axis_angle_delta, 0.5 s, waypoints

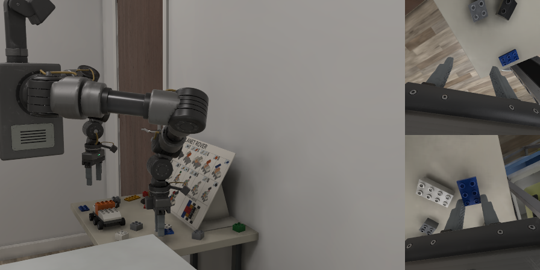R 394 -287 39, 0 0 -100, -30 -95 0, 31. L 368 219 92, 0 0 -100, -74 -67 0, 71. Base. Camera -253 -1456 571, 56 81 -16, 82 -57 1

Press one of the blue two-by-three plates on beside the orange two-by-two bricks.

right position: -7.2 18.0 5.7; rotation: -0.01 0.01 1.00 8.5; gripper: 2.0
left position: 0.0 0.1 0.0; rotation: -0.99 0.14 0.03 0.1
base: 0.0 0.0 0.0
